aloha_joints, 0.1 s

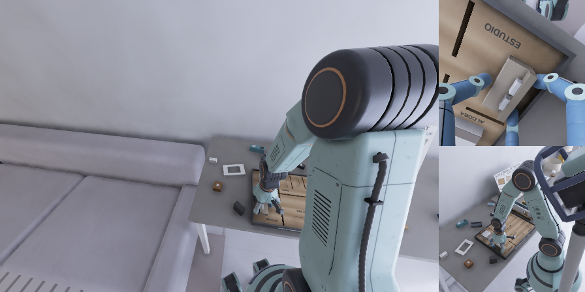R joints 18 15 141 0 16 -78, 264 -105 39, -2 -4 -100, 49 87 -5, 60, tips 0 -39 146, 32 20 146, -32 19 146. Torso joints 260. Base. Camera 51 181 692, 67 -26 -69, -36 -93 0
[0.310, 0.261, 2.459, -0.004, 0.288, -1.357, 0.42, 0.000, -0.039, 0.146, 0.032, 0.020, 0.146, -0.032, 0.019, 0.146, 0.260, 0.000, 0.000, 0.000]

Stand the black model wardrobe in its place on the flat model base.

[0.307, 0.184, 2.457, -0.005, 0.363, -1.332, 0.43, 0.000, -0.038, 0.146, 0.033, 0.019, 0.147, -0.034, 0.020, 0.147, 0.260, 0.000, 0.000, 0.000]
